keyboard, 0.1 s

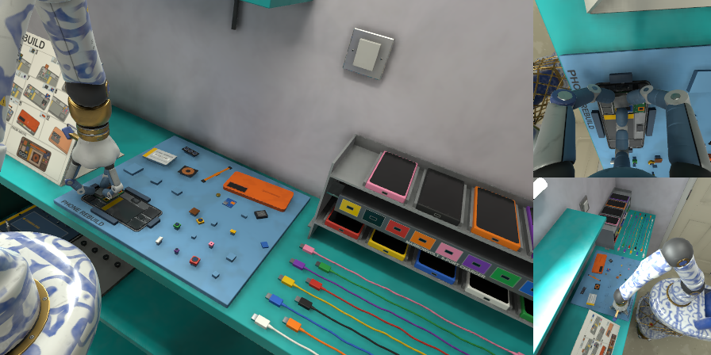R -289 552 643, 0 100 0, 88 0 47, 20, tips 0 -20 133, 14 8 133, -16 9 133. Base. Camera 1375, 10 57 82, 99 -17 0

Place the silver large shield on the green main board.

> f1 x15
